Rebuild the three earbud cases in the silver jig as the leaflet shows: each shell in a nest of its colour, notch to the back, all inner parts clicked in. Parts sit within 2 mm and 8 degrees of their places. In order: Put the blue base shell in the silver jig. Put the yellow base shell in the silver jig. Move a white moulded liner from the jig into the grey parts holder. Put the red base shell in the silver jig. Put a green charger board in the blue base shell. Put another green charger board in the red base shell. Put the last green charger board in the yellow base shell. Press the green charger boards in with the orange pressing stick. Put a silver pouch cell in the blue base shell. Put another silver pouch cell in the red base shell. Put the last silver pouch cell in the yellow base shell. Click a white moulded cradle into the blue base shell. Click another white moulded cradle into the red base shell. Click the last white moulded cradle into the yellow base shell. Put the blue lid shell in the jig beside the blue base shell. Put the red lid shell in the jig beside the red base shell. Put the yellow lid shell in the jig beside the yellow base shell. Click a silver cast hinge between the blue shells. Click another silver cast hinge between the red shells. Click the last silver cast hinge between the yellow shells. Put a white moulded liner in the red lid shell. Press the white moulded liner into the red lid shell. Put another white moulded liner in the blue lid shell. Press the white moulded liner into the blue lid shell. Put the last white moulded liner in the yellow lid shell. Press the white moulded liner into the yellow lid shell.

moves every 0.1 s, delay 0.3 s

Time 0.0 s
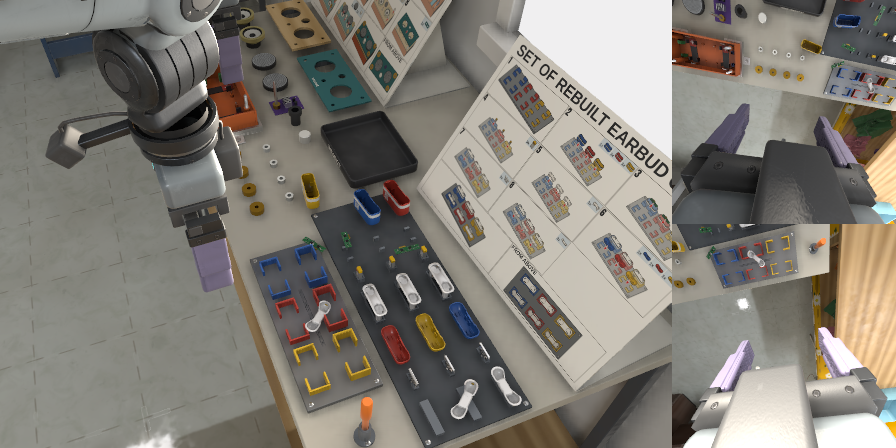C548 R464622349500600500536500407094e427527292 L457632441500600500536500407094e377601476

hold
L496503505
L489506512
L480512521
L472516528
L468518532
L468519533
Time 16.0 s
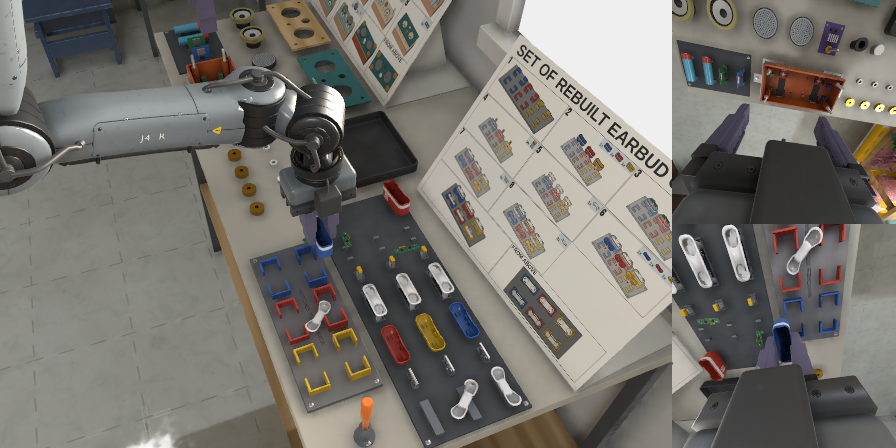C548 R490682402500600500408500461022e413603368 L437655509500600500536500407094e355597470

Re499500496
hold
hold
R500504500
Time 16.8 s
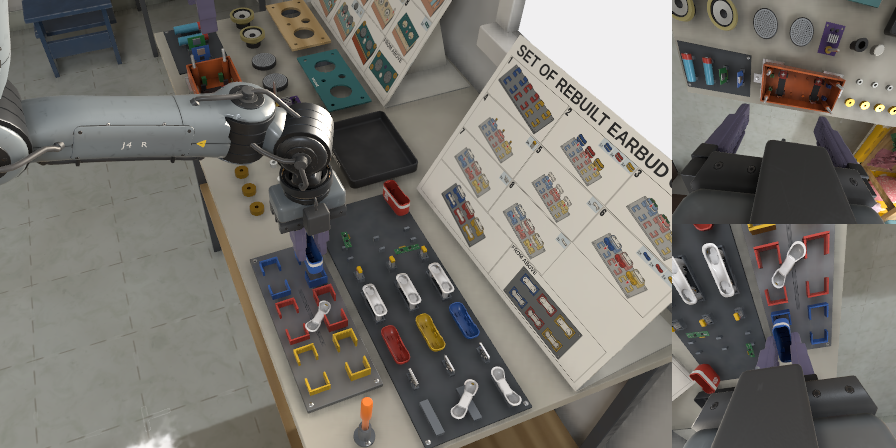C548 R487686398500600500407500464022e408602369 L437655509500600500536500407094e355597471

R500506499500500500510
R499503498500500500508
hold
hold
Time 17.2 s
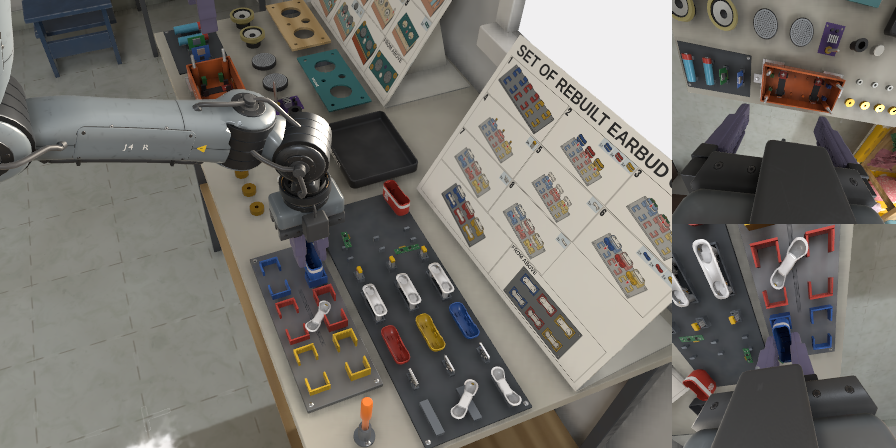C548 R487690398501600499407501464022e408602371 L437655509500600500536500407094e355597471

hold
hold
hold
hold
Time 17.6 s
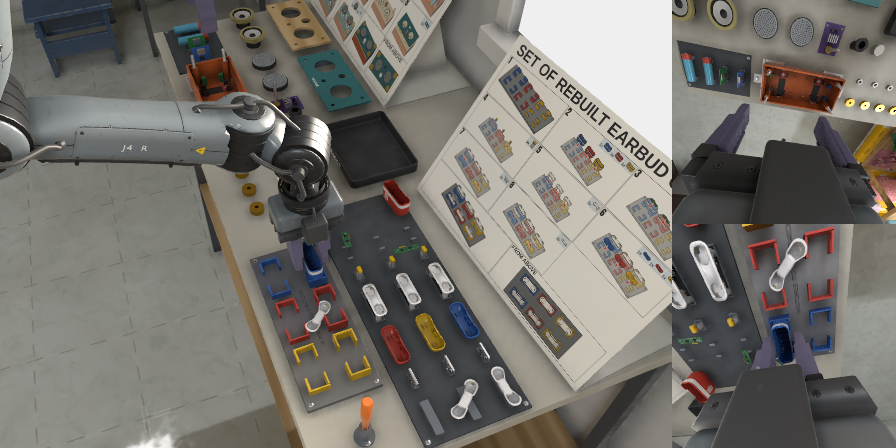C548 R486690397501600499407501464030e408602371 L437655509500600500536500407094e355597471

R500491504
R500483510500501500503
R500486524500503500500
R500492538500504501500
R500497545500505501500
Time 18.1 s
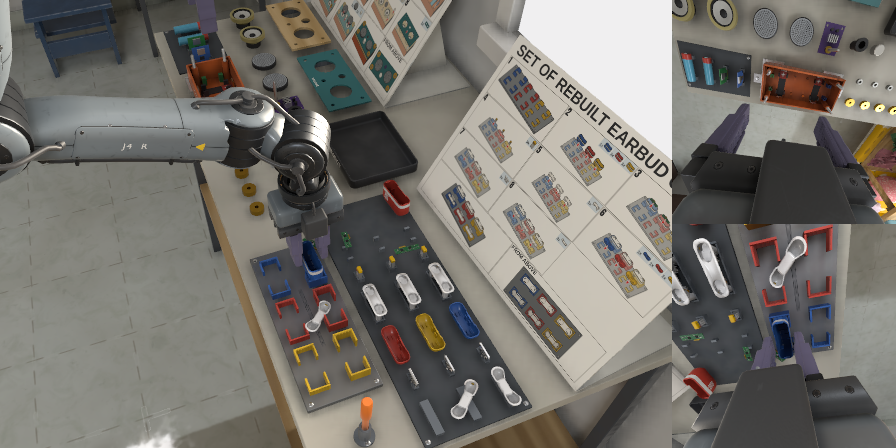C548 R486688399501600499407501464030e408602370 L437655509500600500536500407094e355597471

R500499545500505501500
R499500544501505500500
R499500543501505500500
R499502536500504500500
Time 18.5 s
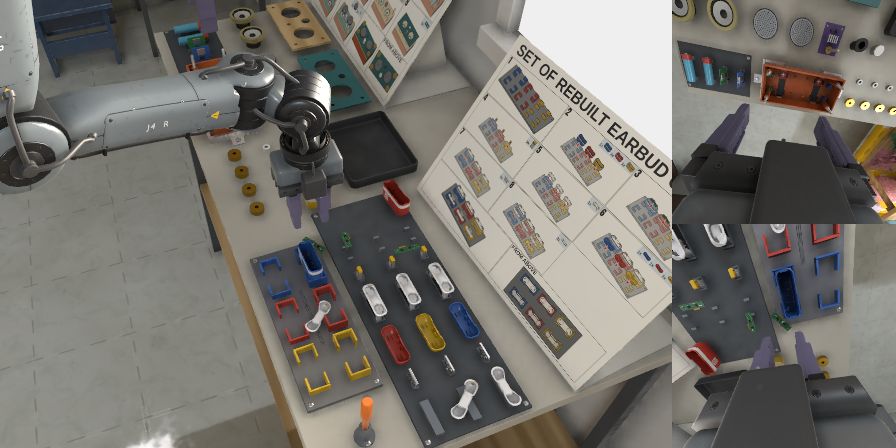C548 R486685415500600499405500470033e415604370 L437655509500600500536500407094e355597471

R500503527500503500500
R499506518
R499508511501501501500
R500505506
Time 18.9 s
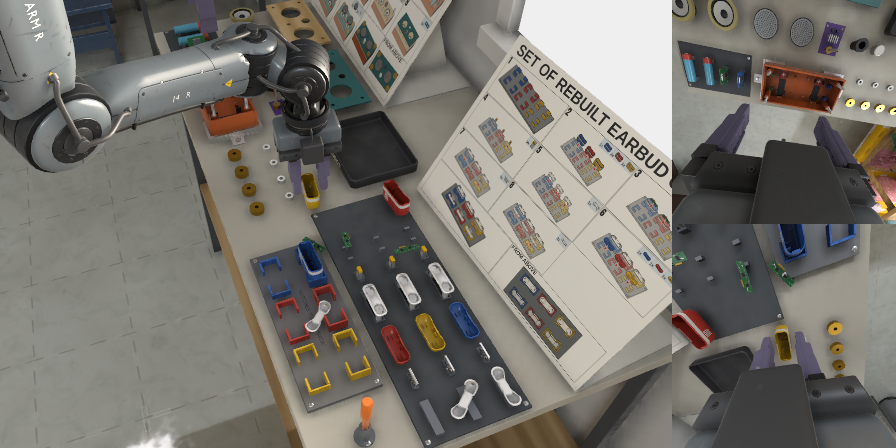C548 R486685432500600499403500477033e423605379 L437655509500600500536500407094e355597471

hold
hold
hold
hold
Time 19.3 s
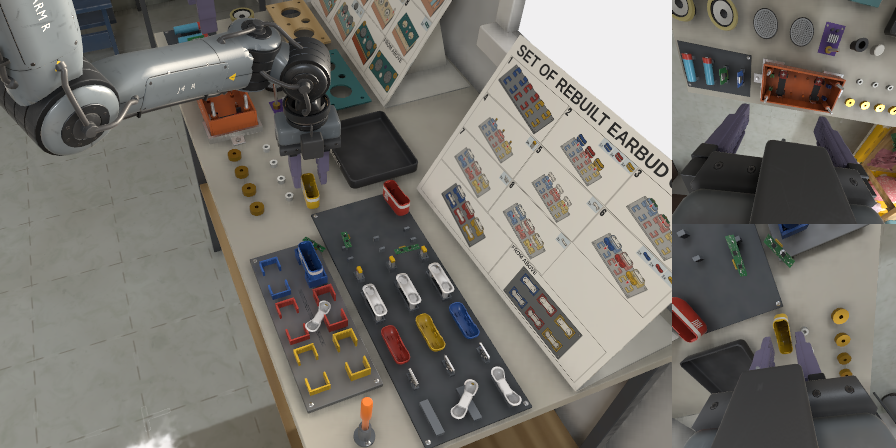C548 R486688437499600500402499478033e424605385 L437655509500600500536500407094e355597471

hold
R500505500e501500498
R500511500e501500498
R500512499
R500509500500500499500
R500505501
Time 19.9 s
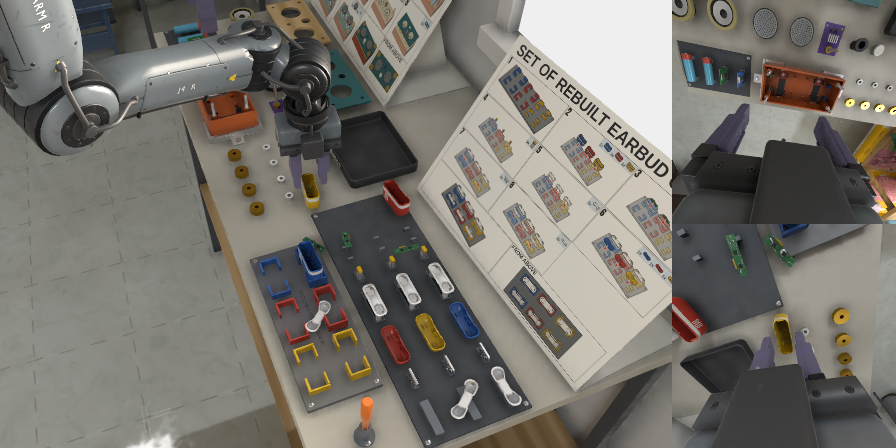C548 R486688437499600500402499478033e424605384 L437655509500600500536500407094e355597471

R500502500
hold
R500500500500500500484
hold
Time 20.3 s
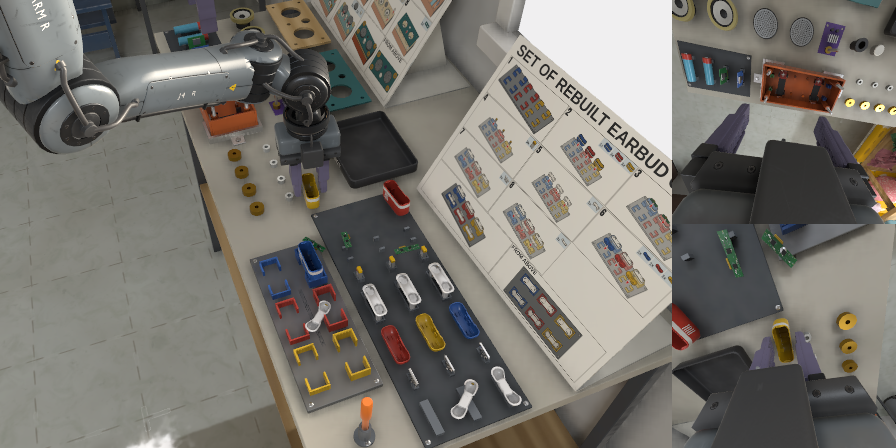C548 R486693437500600500402500478033e424604385 L437655509500600500536500407094e355597471

hold
hold
hold
hold
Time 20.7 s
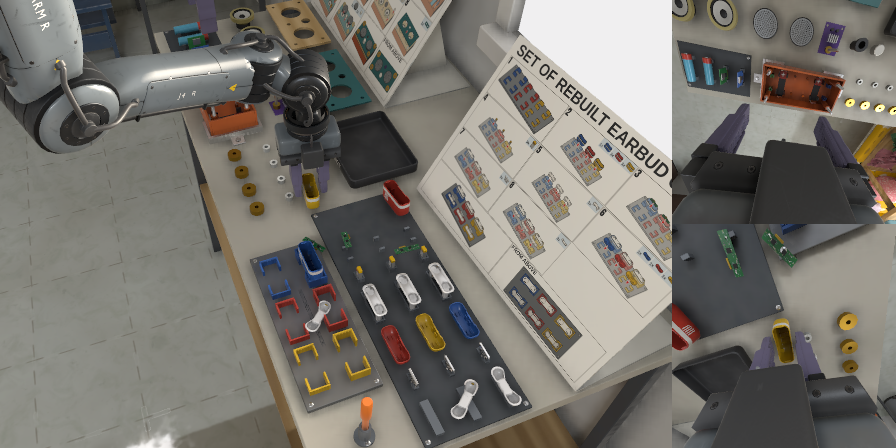C548 R486693437500600500402500478031e424604385 L437655509500600500536500407094e355597471

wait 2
R501487496e501502488
R502474490
R504473475500499500500
R507478463500498501500
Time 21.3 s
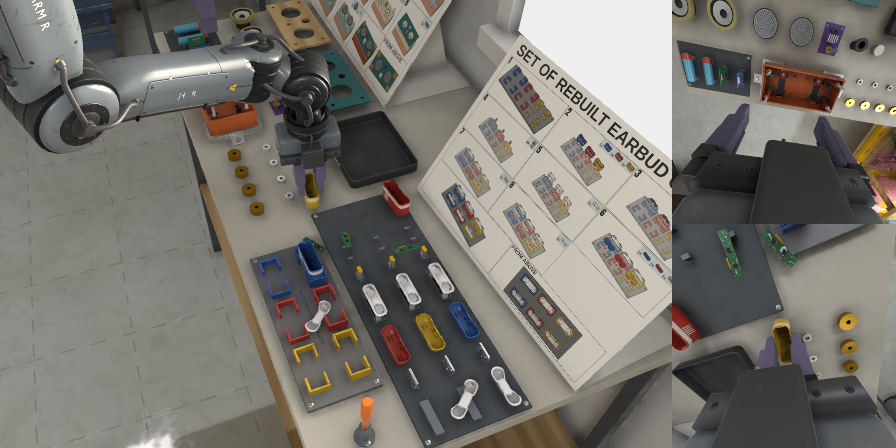C548 R486692437500600500402500478021e424604385 L437655509500600500536500407094e355597471

R509487453500497501500
R510495449500497500500
R510499448499497500500
R510501448499497500500
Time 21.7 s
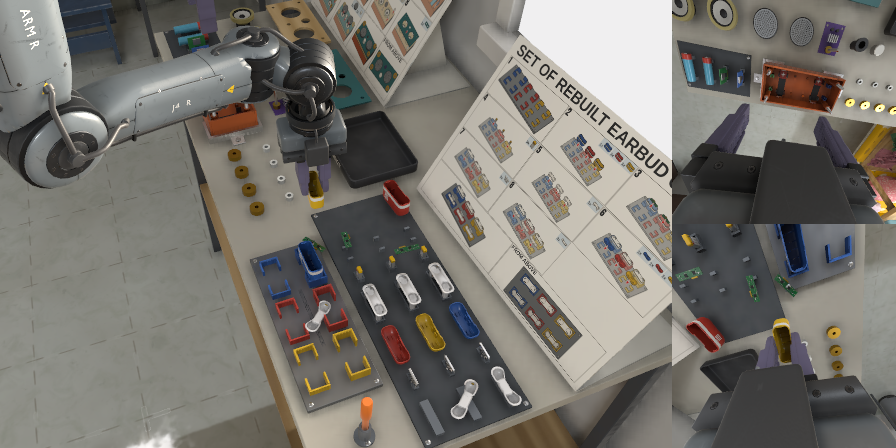C548 R488681424500600500403500476021e423606373 L437655509500600500536500407094e355597470

R511501447500497500500
R510500448500497500500
R510500448499497499500
R511500448499497499500
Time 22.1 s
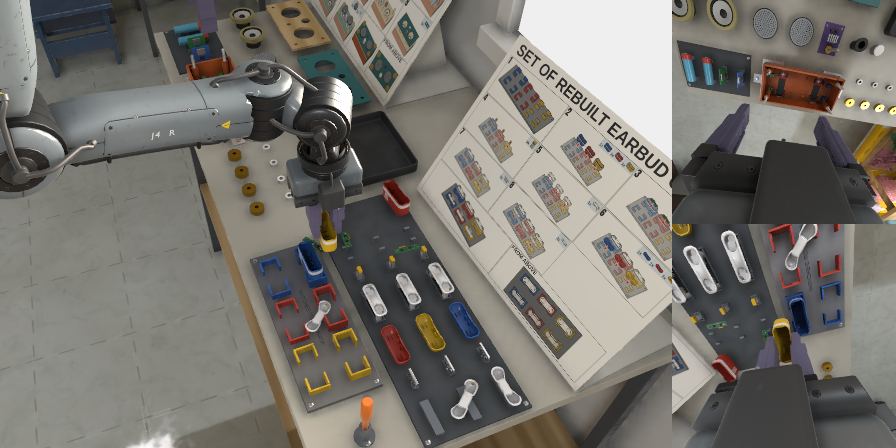C548 R493680401500600500404500471021e416604368 L437655509500600500536500407094e355597470

R511500449499498500500
R510501452500498500500
R508503460500498500500
R506505470499498500500
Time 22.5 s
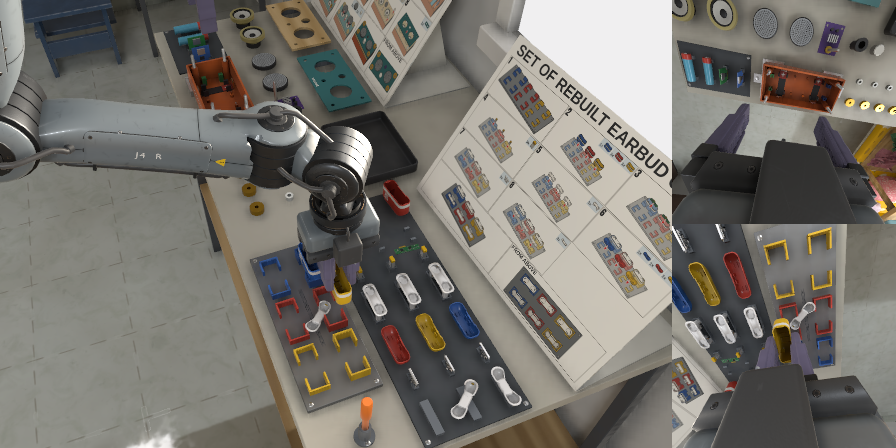C548 R498680378500600500406500467021e411603372 L437655509500600500536500407094e355597470

R504509480
R503511488
R501508496
hold
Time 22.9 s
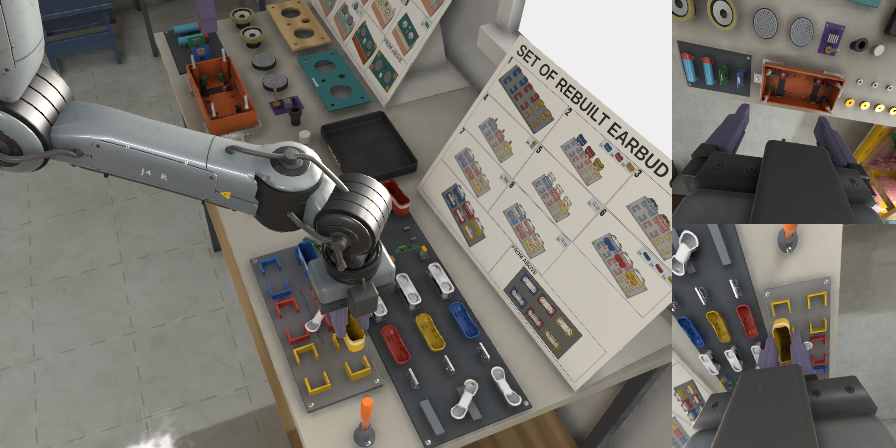C548 R501682362500600499407500464021e415604377 L437655509500600500536500407094e355597470

hold
hold
R501506500
R500513499
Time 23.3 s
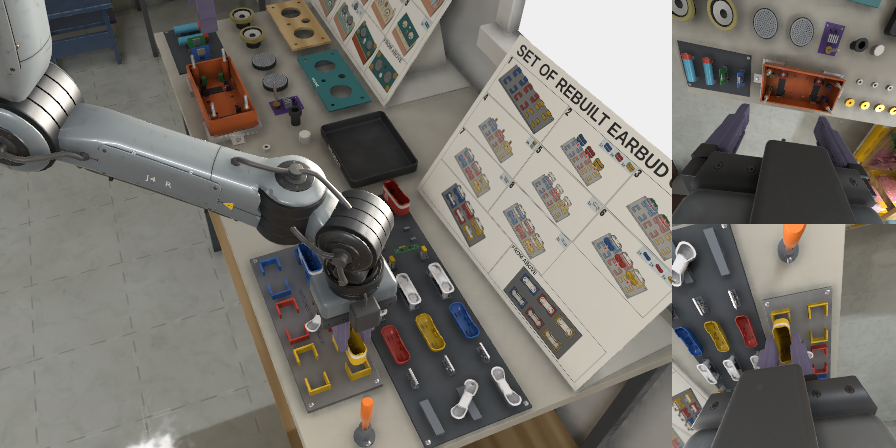C548 R502685360500600499407500464021e417604378 L437655509500600500536500407094e355597471

R499513499
R499509499500500500510
R499505499500500500508
hold
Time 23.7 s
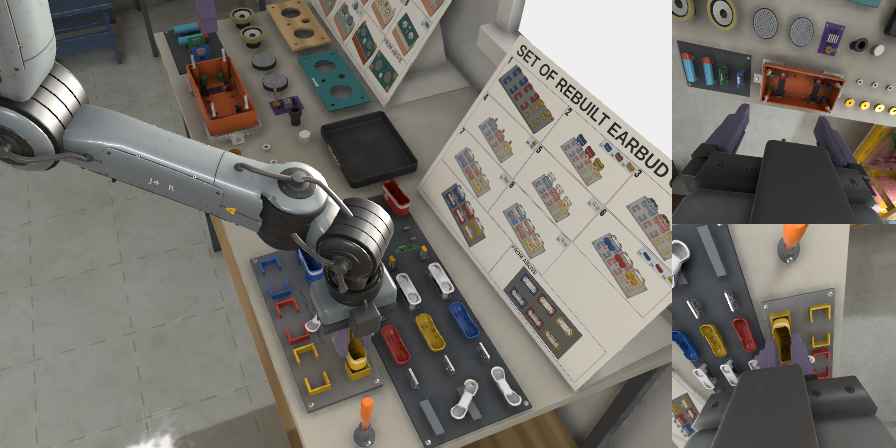C548 R502689360500600499407500464021e418604378 L437655509500600500536500407094e355597471

hold
hold
hold
hold
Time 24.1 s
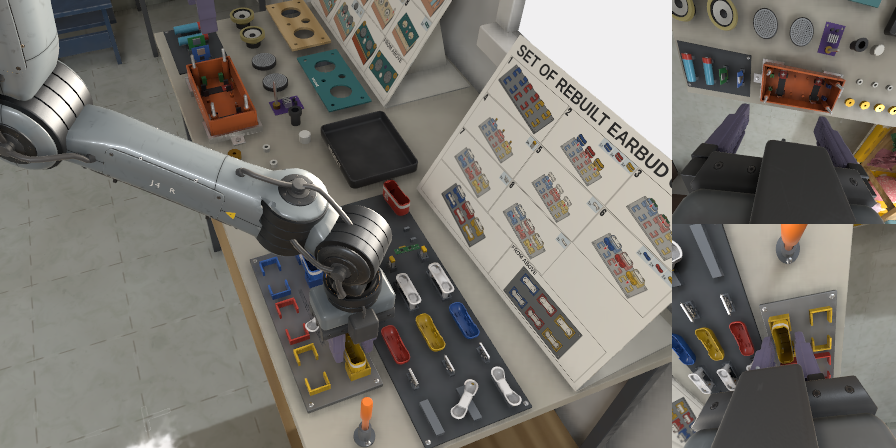C548 R501690359500600499407500464030e419604379 L437655509500600500536500407094e355597471

hold
R500489501499496500500
R498478502499491502500
R494479504498482505500
R492486506498473507500
R491492508498469508500
